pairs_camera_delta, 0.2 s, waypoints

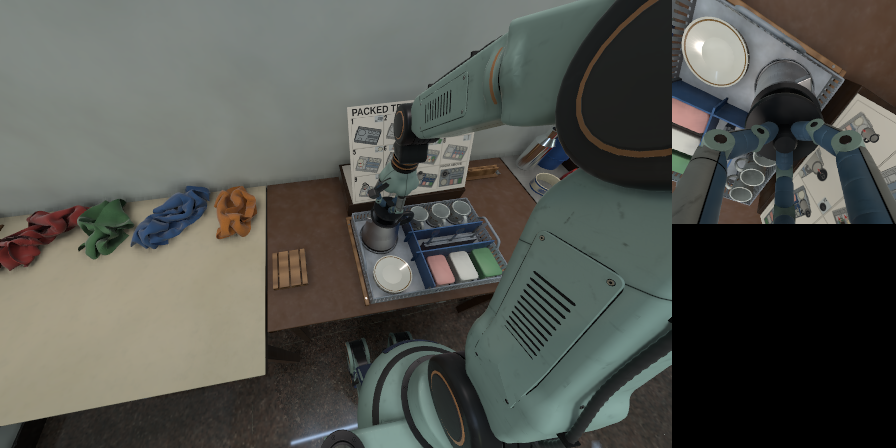R 153 -54 634, -1 53 85, -16 -83 53, 17, tips 0 -15 146, 14 9 146, -15 9 146. Base. Head -9 58. Camera 698, 0 -53 -85

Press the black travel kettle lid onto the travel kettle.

position x=-3 y=+16 z=+26 rotation rx=+0.0 ry=+0.6 rz=-0.4 grip=+9 thumb thumb_x=+0 thumb_y=+30 thumb_z=-20 index index_x=-35 index_y=-21 index_z=-31 middle middle_x=+35 middle_y=-23 middle_z=-32 | base forward=+0 left=+0 turn_left=+0.0
